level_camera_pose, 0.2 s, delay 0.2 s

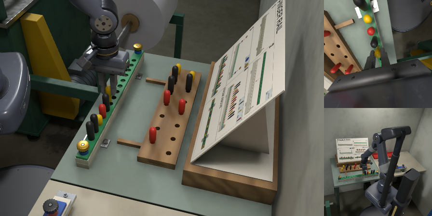R -120 651 785, 0 100 -1, -97 1 25, 17. Base. Camera 745, 3 67 74, 100 -4 0
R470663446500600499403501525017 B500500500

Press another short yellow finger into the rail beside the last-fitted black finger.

R470666446500600499403501525009
